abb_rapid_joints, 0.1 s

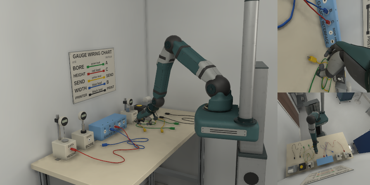R joints 30 48 118 -32 -43, 525 -282 38, 3 -49 -87, 100 5 0, 19, tips 17 24 107, 17 71 108, 6 44 74. Torso joints 699. Base. Camera 9 1314 626, 32 -92 -22, -95 -32 -3
MoveAbsJ [30.0,48.0,117.9,-32.0,-42.9], vmax, fine, tool0;
g_MoveTo 18.7;
Set_thumb [16.7,23.6,106.6];
Set_index [16.8,70.7,107.7];
Set_middle [6.3,44.0,74.3];
Set_torso [698.7];
Set_base [0.0,0.0,0.0];

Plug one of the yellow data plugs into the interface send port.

MoveAbsJ [29.9,47.9,117.8,-31.3,-42.9], vmax, fine, tool0;
Set_thumb [16.6,23.4,106.6];
Set_middle [6.3,44.2,73.9];
